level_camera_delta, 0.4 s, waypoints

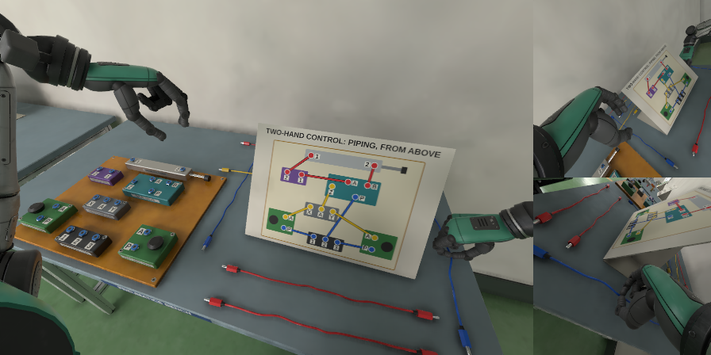R 416 510 282, 0 100 2, -94 -1 33, 0, tips 18 39 107, 19 52 108, 6 44 70, -10 40 62, -21 39 55. L -181 202 376, 31 95 3, -74 26 -62, 31, tips 15 -24 124, 24 -70 125, 7 -70 125, -10 -40 66, -21 -39 60. Base. Head 18 36. Camera 1335, -2 66 75, 100 3 0

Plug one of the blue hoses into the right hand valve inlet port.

R494411499500501500500t501507496i501494496m500500496r500500496l500500497 L500500500500500500501t500501500i500500500m500500500r500500500l500500499 B500500500
